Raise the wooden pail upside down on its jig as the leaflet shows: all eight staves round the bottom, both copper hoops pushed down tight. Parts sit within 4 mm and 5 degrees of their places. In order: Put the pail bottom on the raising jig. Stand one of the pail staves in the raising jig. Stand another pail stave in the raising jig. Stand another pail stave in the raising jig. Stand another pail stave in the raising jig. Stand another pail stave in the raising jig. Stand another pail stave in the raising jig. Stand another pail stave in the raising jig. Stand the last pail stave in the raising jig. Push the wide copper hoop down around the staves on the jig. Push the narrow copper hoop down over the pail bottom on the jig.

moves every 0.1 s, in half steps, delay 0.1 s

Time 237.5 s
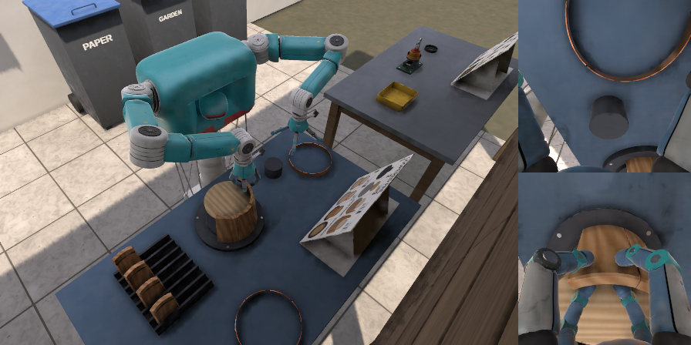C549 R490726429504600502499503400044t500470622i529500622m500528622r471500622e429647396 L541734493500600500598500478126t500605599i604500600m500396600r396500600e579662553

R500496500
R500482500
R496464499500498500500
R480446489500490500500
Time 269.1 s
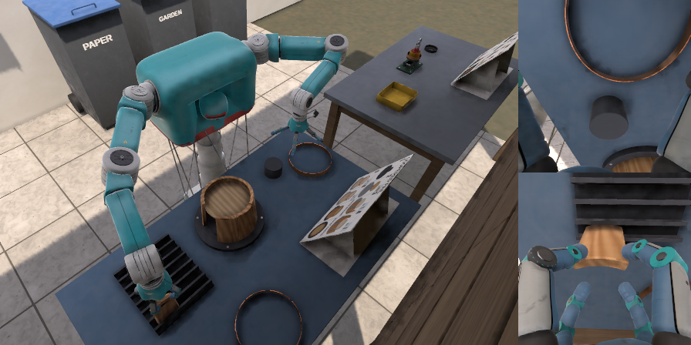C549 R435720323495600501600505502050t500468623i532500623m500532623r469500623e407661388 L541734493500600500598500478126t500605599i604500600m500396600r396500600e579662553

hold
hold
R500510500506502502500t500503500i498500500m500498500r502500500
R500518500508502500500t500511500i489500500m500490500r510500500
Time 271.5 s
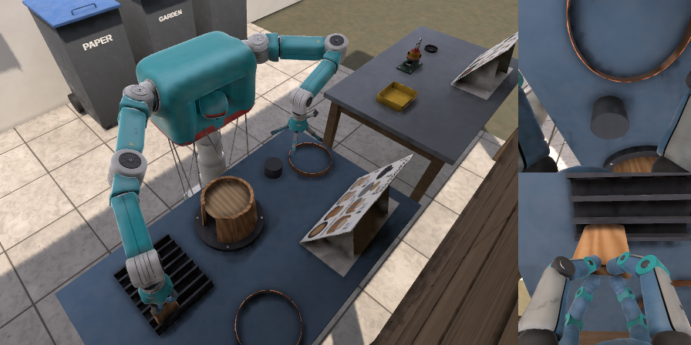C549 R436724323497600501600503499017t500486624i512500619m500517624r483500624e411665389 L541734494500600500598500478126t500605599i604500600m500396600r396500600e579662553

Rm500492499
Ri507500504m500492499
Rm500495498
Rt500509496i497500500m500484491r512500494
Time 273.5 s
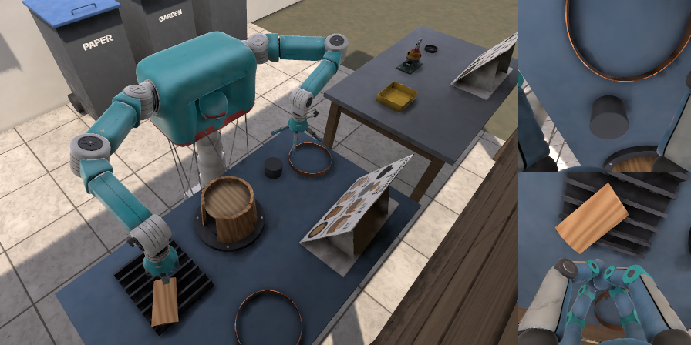C549 R439712338496600499594504533006t500490623i499500617m500509625r489500624e391650390 L541734493500600500598500478126t500605599i604500600m500396600r396500600e579662553

Rt500505500i506500506
Rt500507499i501500503r506500499
Rm500493496r506500498
Rt500499501i508500504m500501500r498500501
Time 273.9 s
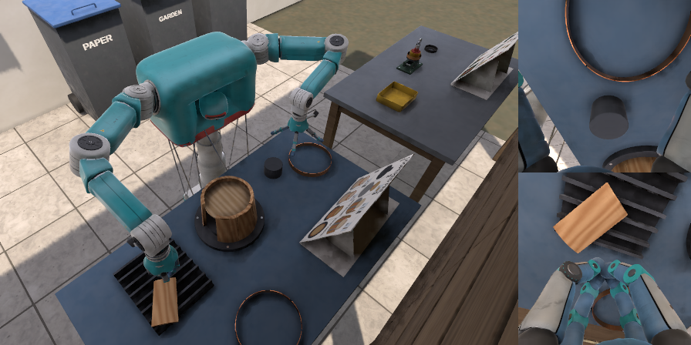C549 R439712338497600500594503533004t500491625i503500622m500509626r492500624e391650390 L541734493500600500598500478126t500605599i604500600m500396600r396500600e579662553

Rt500473506i535500509m500528505r471500506
Rt500445501i554500506m500549502r450500503
Rt500443497i558500500m500559496r445500499
Rt500464494m500544493
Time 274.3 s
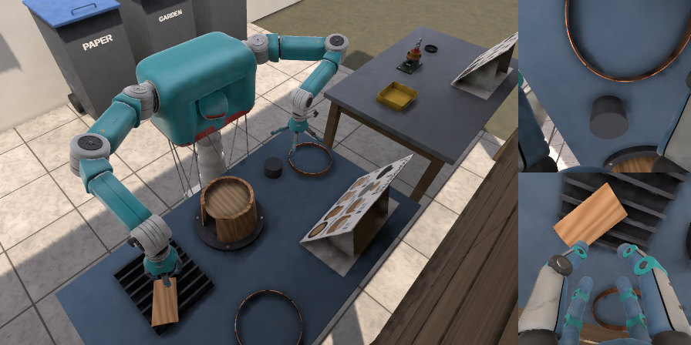C549 R439712338497600500594503533088t500446629i546500630m500547630r453500630e391650390 L541734493500600500598500478126t500605599i604500600m500396600r396500600e579662553

Rt500481494i527500493r474500493
Rt500491497
hold
hold
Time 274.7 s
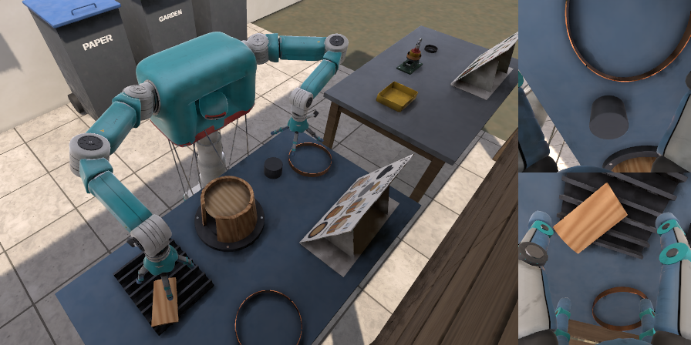C549 R439712338497600500594503533126t500426623i572500624m500572624r429500624e391650390 L541734493500600500598500478126t500605599i604500600m500396600r396500600e579662553

R496502499 L504494507
R493512496501504498500t500501500 L512488516
R486530492499508498500 L525478531500498500500
R478548488499512496500 L537470547500496500500
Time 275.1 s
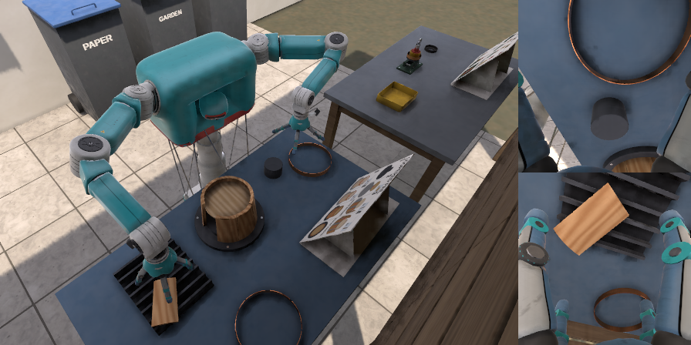C549 R437716337497600500595503530126t500427623i573500623m500572623r428500623e390652389 L544731497500600500598500478126t500605599i604500600m500396600r396500600e579660558

R475558485501514496500 L552462563500496500500
R474558483501514496500 L565454577500496500500
R479546486499510498500 L571452583500496500500
R486530492 L571456583500496500500
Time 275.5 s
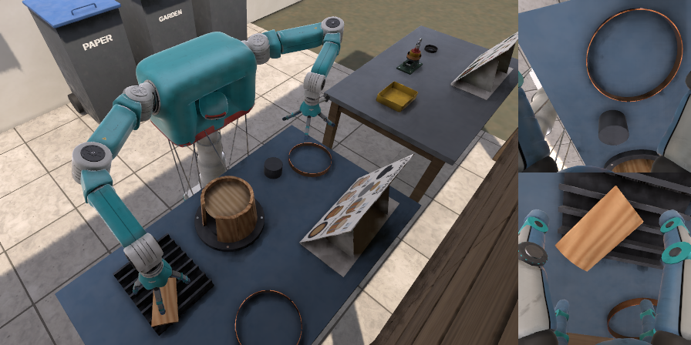C549 R432728333500600500598500521126t500427623i573500623m500572623r428500623e390658389 L557723512500600500598500482126t500605599i604500600m500396600r396500600e575652581

R491516496 L565466577500496500500
L556478569
L544490553502498501500
L528500534
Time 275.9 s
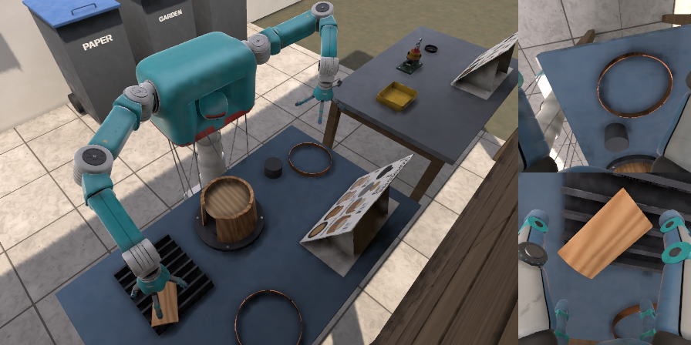C549 R431731332500600500598500520126t500427623i573500623m500572623r428500623e390660388 L570718526499600499599500484126t500605599i604500600m500396600r396500600e567647597

R500498500500502500500 L516502519
hold
hold
hold
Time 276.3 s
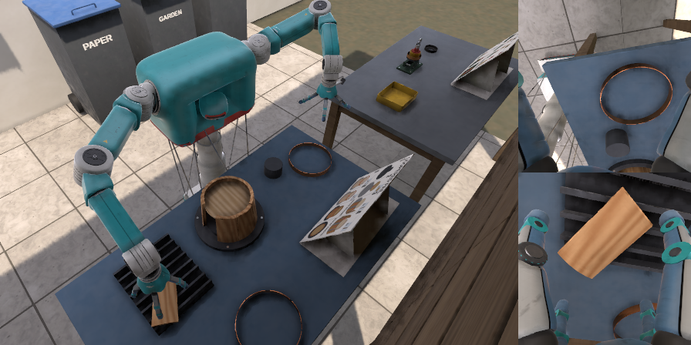C549 R432731332500600500598500520126t500427623i573500623m500572623r428500623e390660388 L572718528499600500599501484126t500605599i604500600m500396600r396500600e566647599

hold
Rt500492496i508500496m500508497r492500497
Rt500485491i512500494m500513494r486500493
Rt500486491i511500494m500511494r487500493
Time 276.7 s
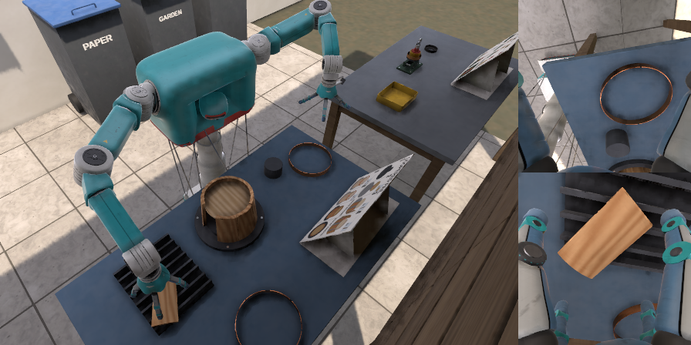C549 R432731332500600500598500520126t500420620i578500621m500579621r422500621e390660388 L572718528499600500599501484126t500605599i604500600m500396600r396500600e566647599

Ri510500494r491500494
Ri507500495m500505496r494500496
Rm500505496
hold
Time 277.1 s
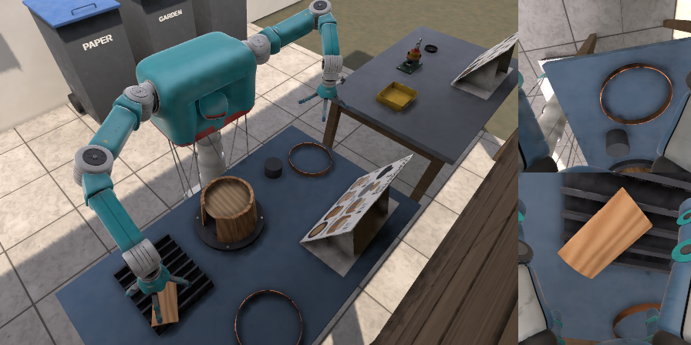C549 R432731332500600500598500520126t500412614i588500615m500586616r412500615e390660388 L572718528499600500599501484126t500605599i604500600m500396600r396500600e566647599

hold
hold
hold
hold
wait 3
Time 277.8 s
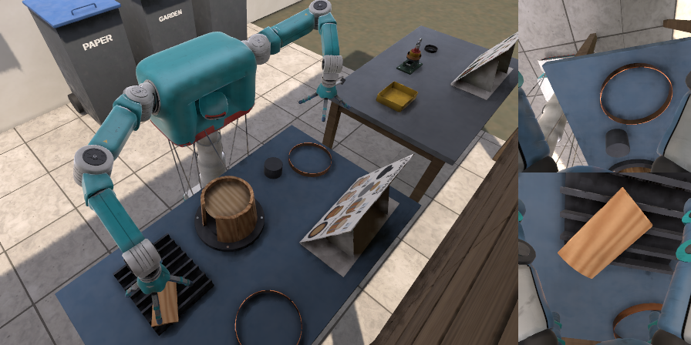C549 R432731332500600500598500520126t500412614i589500614m500588614r411500614e390660388 L572718528499600500599501484126t500605599i604500600m500396600r396500600e566647599

R499510502
R498526501
R498540499
R500546500499500498500e509520496
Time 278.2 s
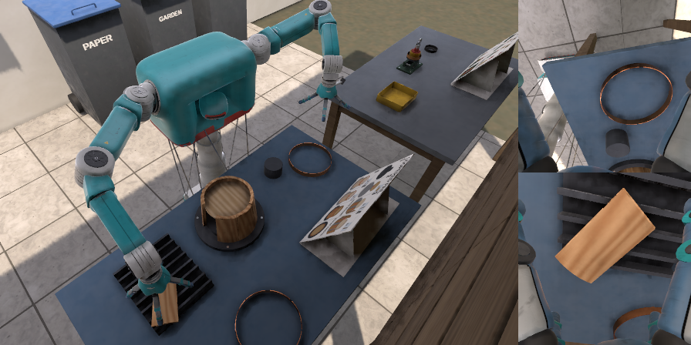C549 R431736332500600500598500520126t500412614i589500614m500588614r411500614e391663388 L572718528499600500599501484126t500605599i604500600m500396600r396500600e566647599

R500548500
R498544501
R498536501
R498526499
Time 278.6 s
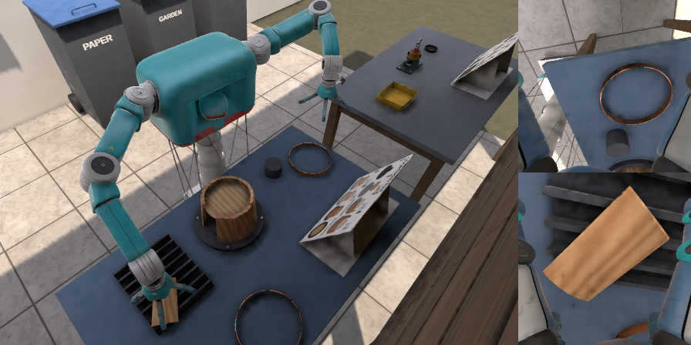C549 R431746332501600500598499519126t500412614i589500614m500588614r411500614e392667388 L572718528499600500599501484126t500605599i604500600m500396600r396500600e566647599

R500512500
hold
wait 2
R499500502
R499504502
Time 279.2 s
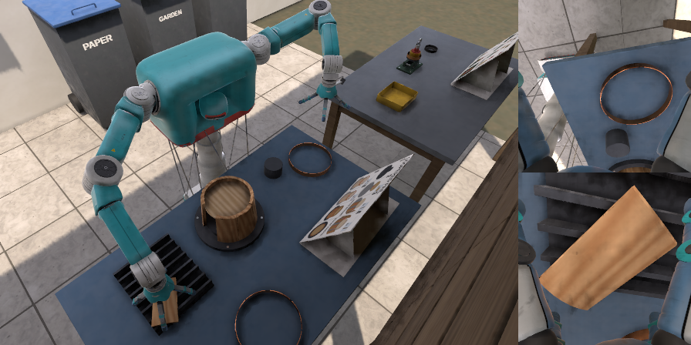C549 R431748332501600499598499519126t500412614i589500614m500588614r411500614e393669388 L572718528499600500599501484126t500605599i604500600m500396600r396500600e566647599

R499506502
R498504499
R498504499
R499504502
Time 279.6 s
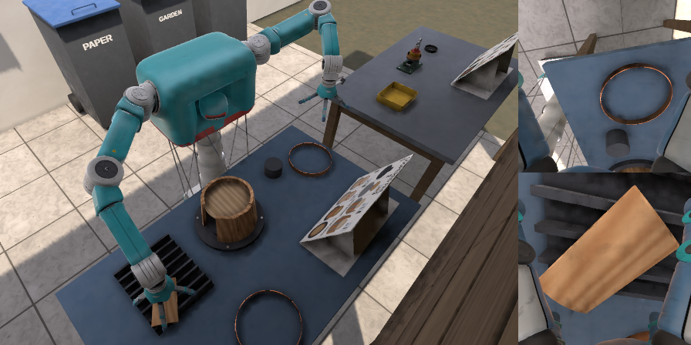C549 R431750332501600499598499519126t500412614i589500614m500588614r411500614e393670388 L572718528499600500599501484126t500605599i604500600m500396600r396500600e566647599

R499502502
hold
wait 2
Ri489500507r511500506
Ri486500508r512500507
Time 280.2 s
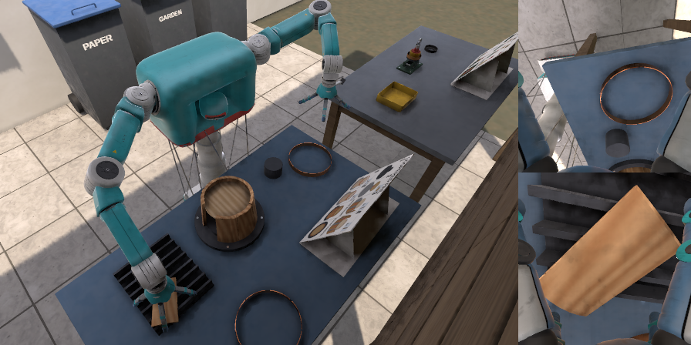C549 R432751332501600499598499519126t500412614i589500614m500588614r411500614e394670388 L572718528499600500599501484126t500605599i604500600m500396600r396500600e566647599

Ri486500507r513500507
Ri490500504r511500504
Ri493500502
Ri491500503r509500503
Ri488500504r513500504
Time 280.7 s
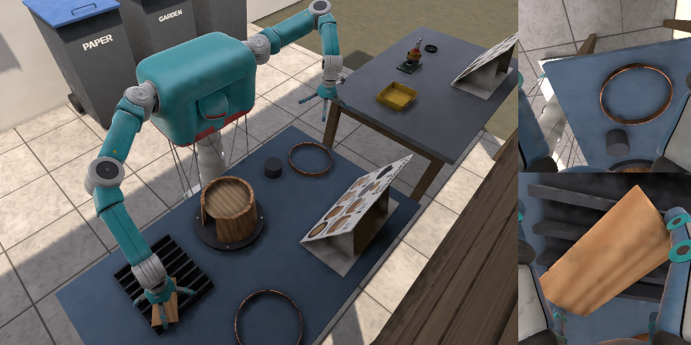C549 R431751332501600499598499519126t500412614i576500621m500588614r425500621e394670388 L572718528499600500599501484126t500605599i604500600m500396600r396500600e566647599

Rr517500505
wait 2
R499484502i487500504
R499472502
R499460502
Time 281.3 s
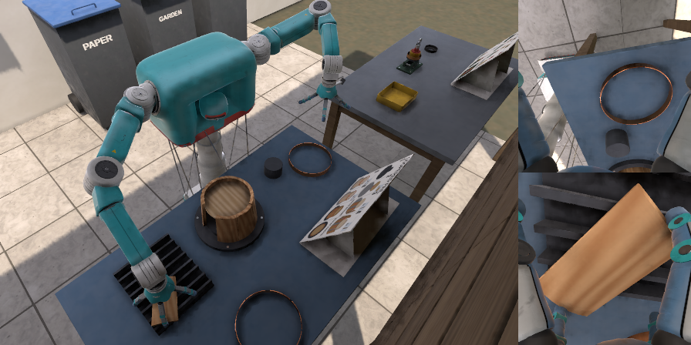C549 R432748332501600499598499519126t500412614i576500620m500588614r426500621e393669388 L572718528499600500599501484126t500605599i604500600m500396600r396500600e566647599

R501454502
R507440504
R511428507e495458503
R516420510
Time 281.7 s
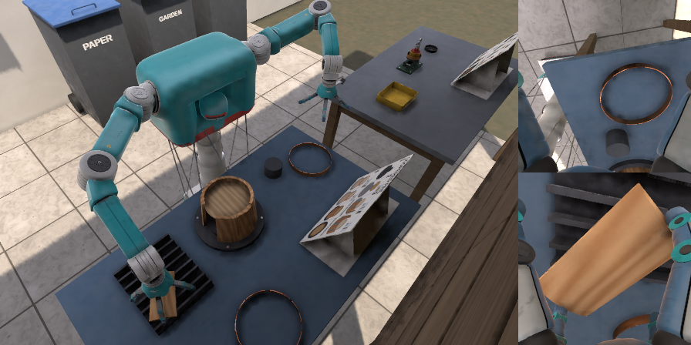C549 R433736333501600499598499520126t500412614i576500620m500588614r426500621e391662388 L572719528499600500599501484126t500605599i604500600m500396600r396500600e566647599

R518418511
R525420515502498501500
R533424517500496500500
R549434525500490500500
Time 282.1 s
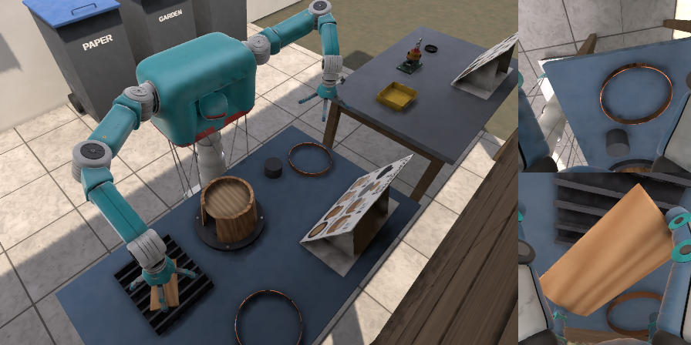C549 R439719336501600499598499521126t500412614i576500620m500588614r426500621e391654389 L572718528499600500599501484126t500605599i604500600m500396600r396500600e566647599

R561446535500484500500
R574464542500480500500e535478501
R579480545500478500500e544486499
R587492548502474501500e551498501
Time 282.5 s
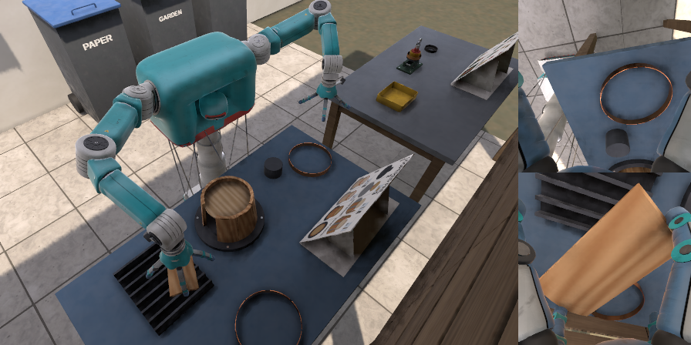C549 R454711344501600499594500535126t500412614i576500620m500588614r426500621e398649389 L572718528500600500599500484126t500605599i604500600m500396600r396500600e566647599

R587496548502474501500e557500503
R587496548500474500500
R584496549500474500500
R586496549501474498500
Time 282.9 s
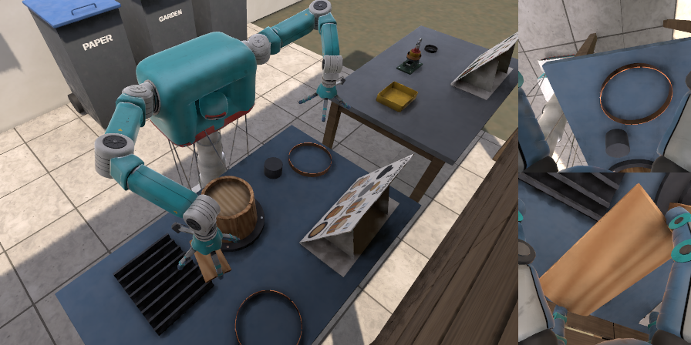C549 R473711355500600500585500553126t500412614i576500620m500588614r426500621e410650390 L572718528499600500599501484126t500605599i604500600m500396600r396500600e566647599

R585498547501474498500
R587498548500474500500
R584496549500474500500e573502523
R583496555498474499500
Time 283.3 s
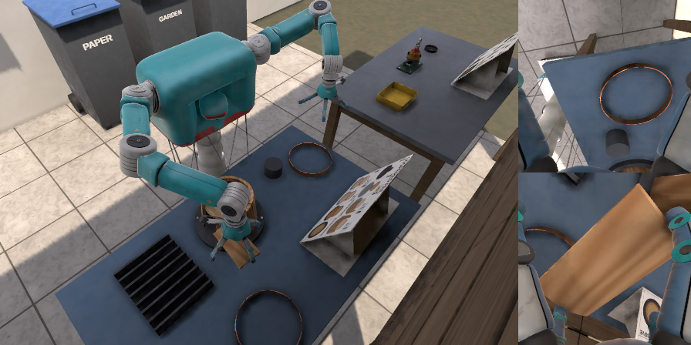C549 R492712365500600501573499568126t500412614i576500620m500588614r426500621e426652394 L572718528499600500599501484126t500605599i604500600m500396600r396500600e566647599

R580496558498472499500
R574498565500472500500
R566496571500472500500
R555496581500470500500e545494526
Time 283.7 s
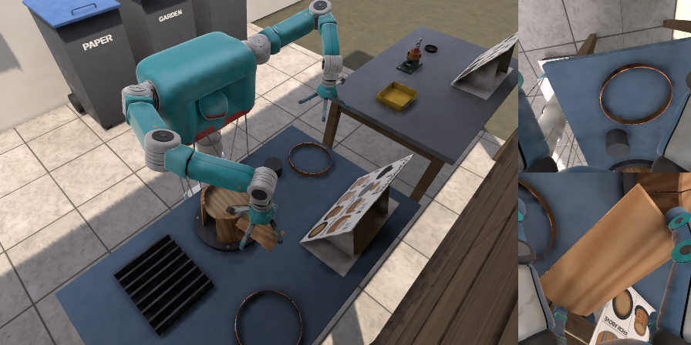C549 R508712378500600500557500582126t500412614i576500620m500588614r426500621e439653400 L572719528499600500599501484126t500605599i604500600m500396600r396500600e566647599

R548496587500470500500
R536496592501472498500
R529496596501472498500
R516498597500474500500
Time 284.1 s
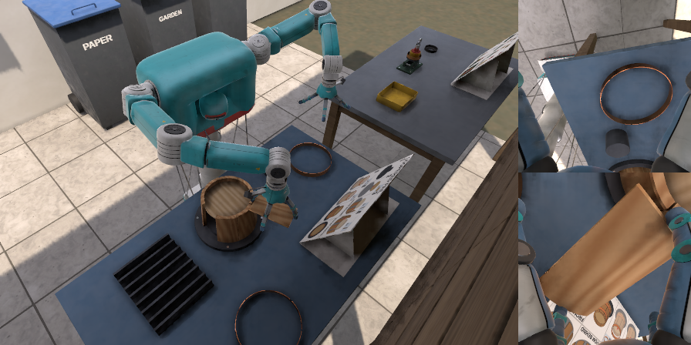C549 R516711398501600500538500593126t500412614i576500620m500588614r426500621e444651404 L572718528499600500599501484126t500605599i604500600m500396600r396500600e566647599

R509498600502476501500e513488512
R503496600502476501500e511482513
R501496599500476500500
R500498601500476500500
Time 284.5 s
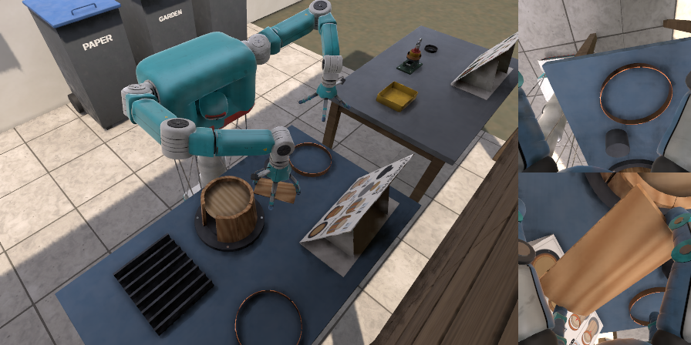C549 R518712420500600500520500598126t500412614i576500620m500588614r426500621e447648407 L572719528499600500599501484126t500605599i604500600m500396600r396500600e566647599

R499496599502476501500
R499496599502476501500
R499498599500476500500
R500498601500474500500e532490535
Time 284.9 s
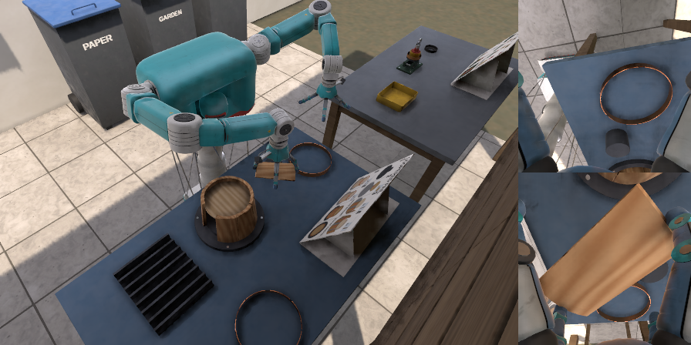C549 R517712441500600501502499600126t500412614i576500620m500588614r426500621e453647412 L572718528499600500599501484126t500605599i604500600m500396600r396500600e566647599

R501496599500474500500e535490540
R499498599502476501500e531492539
R499502597502478499500e534500542
R499514591501478498500
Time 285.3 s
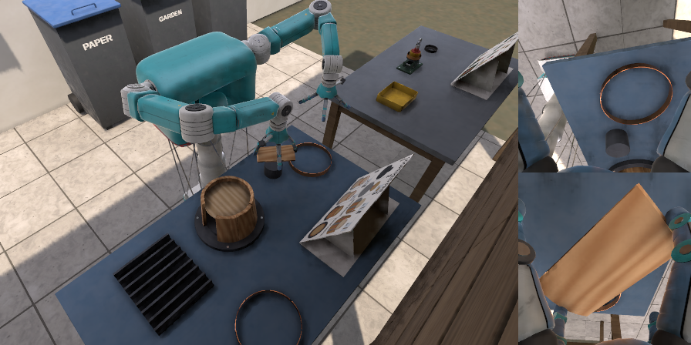C549 R518712462500600501484499599126t500412614i576500620m500588614r426500621e460646421 L572718528499600500599501484126t500605599i604500600m500396600r396500600e566647599

R500530581500480500500
R499548560500486500500
R499562537500492500500
R497568518
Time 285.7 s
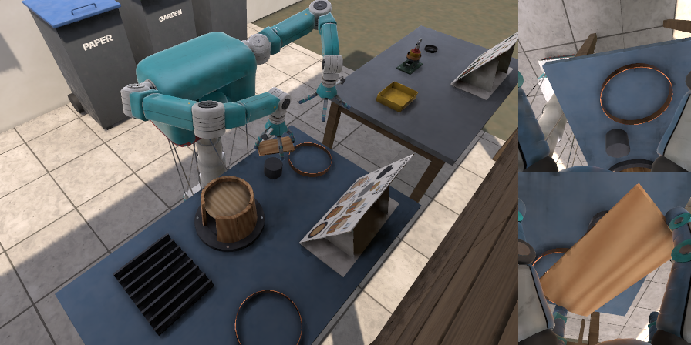C549 R518722475500600501473499596126t500412614i576500620m500588614r426500621e466652428 L572719528499600500599501484126t500605599i604500600m500396600r396500600e566647599

R498568506500498500500e510536509
R499570502
R500566500
R498552501
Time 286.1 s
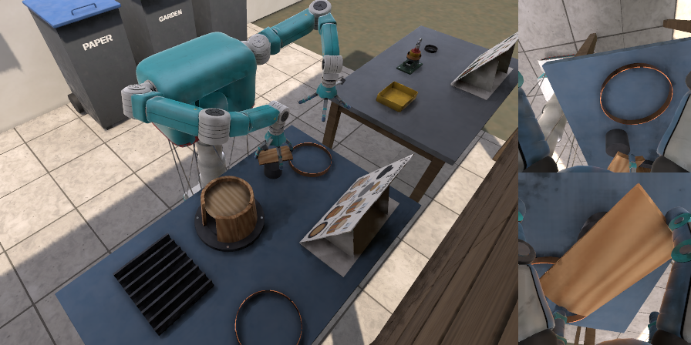C549 R518738476499600501472499596126t500412614i576500620m500588614r426500621e468661430 L572718528499600500599501484126t500605599i604500600m500396600r396500600e566647599

R498538499
R498518499
hold
hold
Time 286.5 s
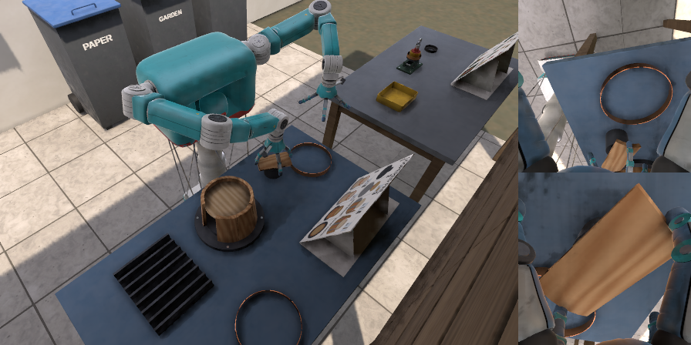C549 R518743476500600501472499596126t500412614i576500620m500588614r426500621e468664430 L572718528499600500599501484126t500605599i604500600m500396600r396500600e566647599

R499496502
hold
R499500502
R498502501
R498504499
R500504500
R499504502
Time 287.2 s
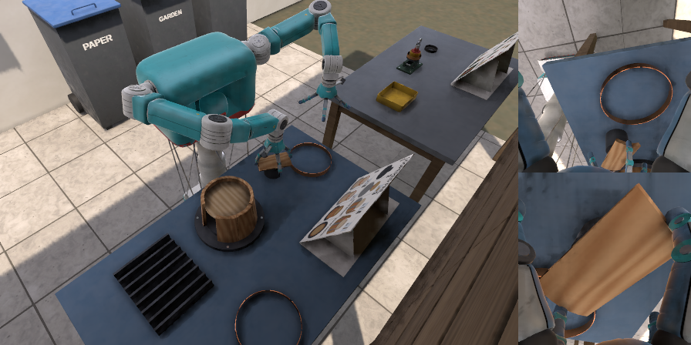C549 R518744476500600501472499596126t500412614i576500620m500588614r426500621e468665430 L572718528499600500599501484126t500605599i604500600m500396600r396500600e566647599

R499504502
R498504501
R498504501
R500504500
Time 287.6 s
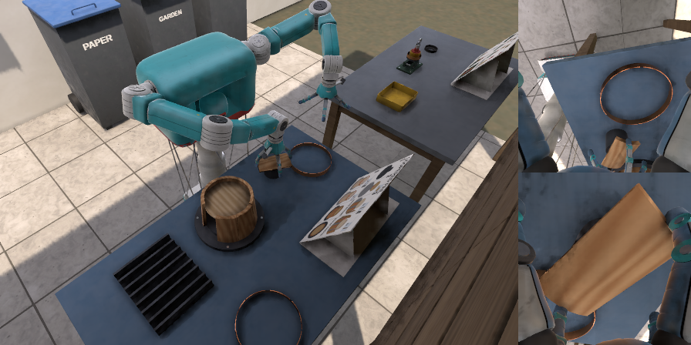C549 R518746476500600501472499596126t500412614i576500620m500588614r426500621e468666430 L572718528499600500599501484126t500605599i604500600m500396600r396500600e566647599

R500496500
hold
hold
R498498501
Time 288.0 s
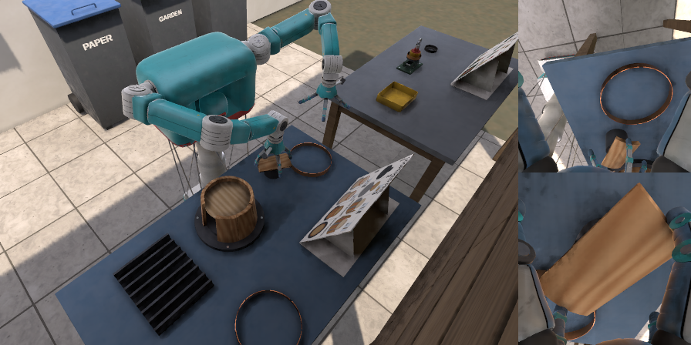C549 R518745476500600501472499596126t500412614i577500620m500588614r426500621e468666430 L572719528499600500599501484126t500605599i604500600m500396600r396500600e566647599

hold
hold
Ri511500494r489500494
Ri516500490r483500490
